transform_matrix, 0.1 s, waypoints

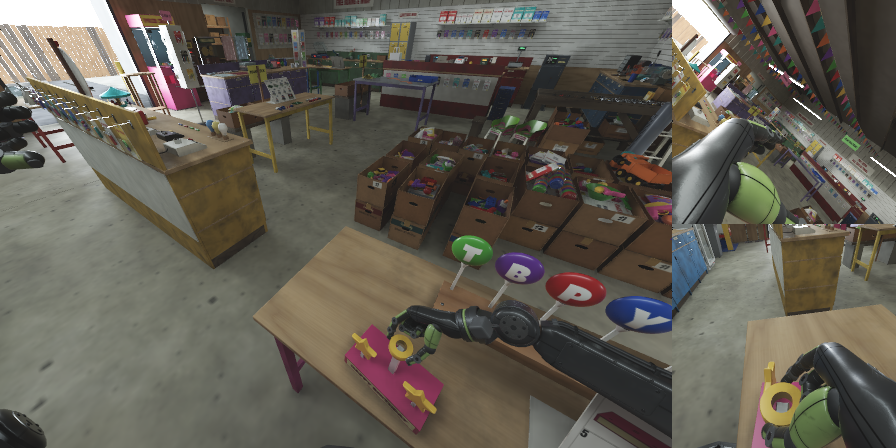R 342 -119 170, -37 52 -77, 82 57 -1, 29, tips 16 17 124, 15 77 125, 6 45 62, -10 42 56, -22 42 51. L 332 366 622, 75 -66 4, -63 -73 -28, 96, tips 15 12 123, 21 -106 124, 4 -106 125, -13 -107 122, -28 -104 102. Base. Camera 107 7 698, 78 6 -63, 8 -100 0
right matrix: -0.439 0.818 -0.371 0.342 0.635 0.575 0.516 -0.119 0.636 -0.009 -0.772 0.170; gripper: 0.029; thumb: 0.016 0.017 0.124; index: 0.015 0.077 0.125; middle: 0.006 0.045 0.062; ring: -0.010 0.042 0.056; little: -0.022 0.042 0.051
left matrix: -0.217 -0.628 0.748 0.332 -0.180 -0.727 -0.662 0.366 0.959 -0.278 0.045 0.622; gripper: 0.096; thumb: 0.015 0.012 0.123; index: 0.021 -0.106 0.124; middle: 0.004 -0.106 0.125; ring: -0.013 -0.107 0.122; little: -0.028 -0.104 0.102
base: 0.000 0.000 0.000

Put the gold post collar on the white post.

right matrix: -0.439 0.818 -0.372 0.341 0.635 0.575 0.516 -0.119 0.636 -0.009 -0.772 0.166; gripper: 0.013; thumb: 0.016 0.028 0.123; index: 0.016 0.065 0.123; middle: 0.006 0.044 0.063; ring: -0.010 0.041 0.057
left matrix: -0.218 -0.627 0.748 0.332 -0.181 -0.727 -0.662 0.366 0.959 -0.279 0.045 0.622
